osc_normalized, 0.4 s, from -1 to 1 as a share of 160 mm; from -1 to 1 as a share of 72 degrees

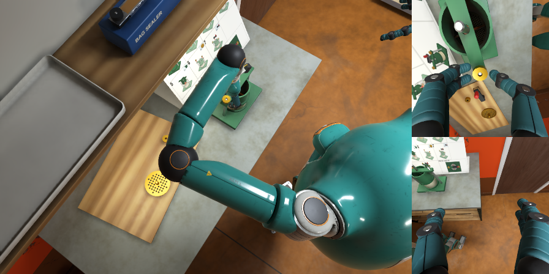R 319 -375 312, 66 25 -71, 35 -94 0, 126, tips 0 -75 146, 12 74 147, -12 74 147. L 462 146 162, -2 1 -100, -100 0 2, 32, tips 0 25 145, 12 -25 147, -12 -24 146. Base. Camera 159 435 1048, 25 -17 -95, -58 -81 -1

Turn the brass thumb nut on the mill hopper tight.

[0.000, 0.000, 0.000, 0.000, 0.000, 0.000, -1.00, 0.000, 0.000, 0.000, 0.000, 0.000, 0.000, 0.000, 0.000, 0.000, 0.009, -0.009, 0.000, 0.010, -0.006, 0.714, 0.48, 0.000, 0.000, 0.000, 0.000, 0.000, 0.000, 0.000, 0.000, 0.000, 0.000, 0.000, 0.000]
